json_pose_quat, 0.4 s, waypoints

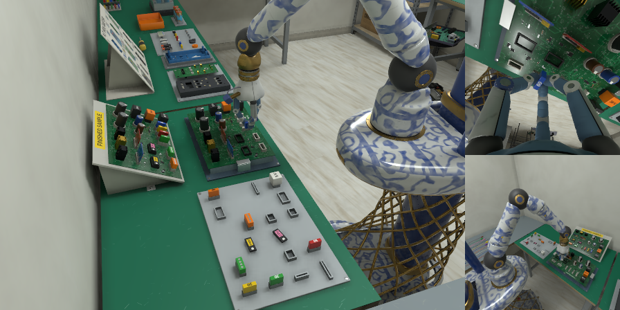R 465 -125 94, 0 3 -100, 16 -99 -3, 3, tips 0 -15 146, 4 5 146, -6 5 144. Base. Camera 632 792 697, -10 -78 -62, -99 14 -2
{"arm": {"position": [0.465, -0.125, 0.094], "rotation": [0.016, -0.997, -0.079, 0.000], "gripper": 0.003, "thumb": [0.000, -0.015, 0.146], "index": [0.004, 0.005, 0.146], "middle": [-0.006, 0.005, 0.144]}, "base": [0.000, 0.000, 0.000]}

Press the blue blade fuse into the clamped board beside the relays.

{"arm": {"position": [0.471, -0.224, 0.093], "gripper": 0.013, "thumb": [0.000, 0.005, 0.134], "index": [-0.018, -0.011, 0.126], "middle": [0.014, -0.008, 0.128]}}
